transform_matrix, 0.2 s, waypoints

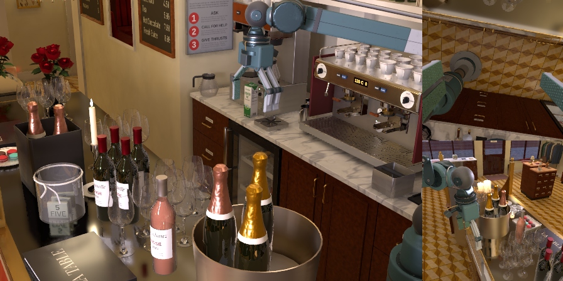R 528 -406 1593, 4 2 -100, 15 -99 -2, 164. Camera 1539 1096 2180, -46 -81 -37, -87 49 0
matrix: 0.988 0.152 0.043 0.528 0.151 -0.988 0.022 -0.406 0.046 -0.015 -0.999 1.593; gripper: 0.164

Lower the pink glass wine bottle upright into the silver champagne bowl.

matrix: 0.967 0.238 0.086 0.577 0.234 -0.971 0.054 -0.381 0.096 -0.032 -0.995 1.596
